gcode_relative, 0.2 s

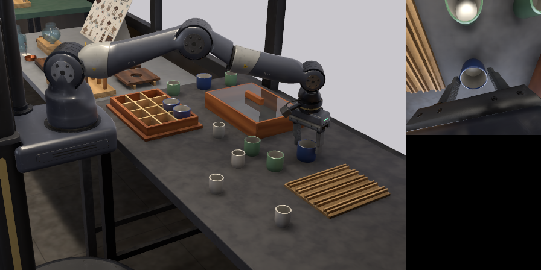R 648 -373 47, 10 2 -99, -22 98 0, 67. Base. Camera -392 -1458 790, 47 76 -44, 86 -52 3

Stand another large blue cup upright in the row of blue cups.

G91 G1 X0.0 Y0.0 Z0.0 A0.0 B0.0 C0.0 S47.8
